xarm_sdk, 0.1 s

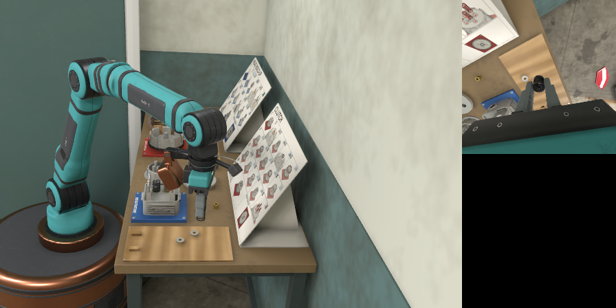R 460 -708 123, 0 0 -100, -35 -94 0, 22. Camera 265 -1710 776, 23 87 -44, 97 -22 7
arm.set_servo_cartesian([460.2, -707.9, 122.9, -180.0, -0.3, -20.3])
arm.set_gripper_position(169)

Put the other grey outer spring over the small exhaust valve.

arm.set_servo_cartesian([442.7, -646.4, 166.5, -180.0, -0.2, -22.3])
arm.set_gripper_position(139)
